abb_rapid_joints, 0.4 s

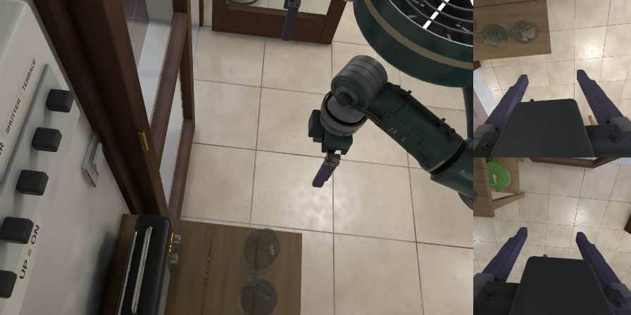R joints 91 7 -83 95 -88 97 -92, 295 15 1282, 0 0 -100, 0 -100 0, 80. L joints -47 85 56 128 93 -100 35, 224 337 1272, 0 0 -100, 0 -100 0, 80. Torso joints 853. Camera 386 701 1958, -2 -45 -89, -99 -9 7
T_ROB_R: MoveAbsJ [91.3,7.2,-82.7,94.8,-88.1,97.3,-92.1], vmax, fine, tool0;
T_ROB_R: g_MoveTo 80.0;
T_ROB_L: MoveAbsJ [-47.0,85.0,56.5,128.5,93.2,-99.5,34.7], vmax, fine, tool0;
T_ROB_L: g_MoveTo 80.0;
Set_torso [852.7];

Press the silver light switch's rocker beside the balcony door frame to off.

T_ROB_R: MoveAbsJ [92.0,7.1,-82.2,94.5,-87.4,97.8,-92.2], vmax, fine, tool0;
T_ROB_L: MoveAbsJ [-46.3,85.1,56.9,128.4,94.0,-100.4,34.9], vmax, fine, tool0;
Set_torso [813.2];
